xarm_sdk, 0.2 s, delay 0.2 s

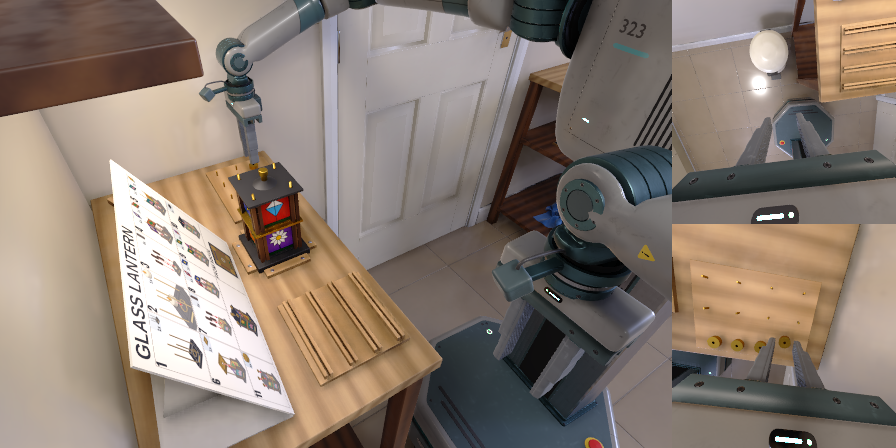R 509 -679 54, 0 0 -100, 8 -100 0, 33. L 407 140 178, 0 0 -100, 6 -100 0, 46. Base. Camera 719 265 630, -33 -67 -66, -90 45 -1
right.set_servo_cartesian([508.9, -679.3, 54.2, -179.9, 0.1, 4.4])
right.set_gripper_position(218)
left.set_servo_cartesian([406.6, 140.2, 178.2, -179.7, 0.1, 3.7])
left.set_gripper_position(302)
base.move(0.0, 0.0, 0.0)

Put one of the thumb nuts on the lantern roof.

right.set_servo_cartesian([506.1, -681.1, 34.9, -180.0, 0.1, 4.3])
left.set_servo_cartesian([406.5, 140.0, 178.2, -179.7, 0.1, 3.7])
base.move(0.0, 0.1, 0.0)
